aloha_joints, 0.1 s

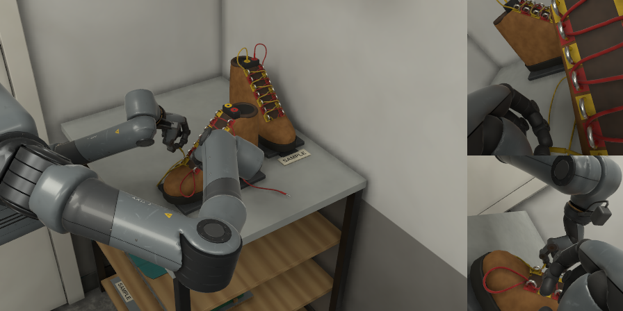R joints 44 69 -53 117 111 -35 -68, 525 -72 137, 32 33 -89, -14 94 30, 3, tips 17 33 108, 25 60 109, 6 44 75, -13 40 67. L joints 14 10 -33 109 -19 -94 63, 551 114 96, 8 -3 -100, -88 -47 -6, 0, tips 17 -40 107, 24 -51 109, 6 -44 68, -13 -41 60. Torso joints 663. Base. Camera -100 -944 951, 51 64 -58, 78 -62 0
[0.253, 0.176, -0.579, 1.904, -0.328, -1.645, 1.099, 0.00, 0.017, -0.040, 0.107, 0.024, -0.051, 0.109, 0.006, -0.044, 0.068, -0.013, -0.041, 0.060, 0.774, 1.208, -0.934, 2.047, 1.944, -0.610, -1.181, 0.03, 0.017, 0.033, 0.108, 0.025, 0.060, 0.109, 0.006, 0.044, 0.075, -0.013, 0.040, 0.067, 0.663, 0.000, 0.000, 0.000]

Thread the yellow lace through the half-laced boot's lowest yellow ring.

[0.289, 0.289, -0.498, 1.877, -0.158, -1.551, 0.955, 0.00, 0.018, -0.042, 0.107, 0.024, -0.047, 0.106, 0.006, -0.044, 0.068, -0.013, -0.041, 0.060, 0.918, 1.229, -1.064, 2.080, 1.755, -0.604, -0.759, 0.03, 0.017, 0.033, 0.108, 0.025, 0.060, 0.109, 0.006, 0.043, 0.075, -0.013, 0.040, 0.067, 0.663, 0.000, 0.000, 0.000]
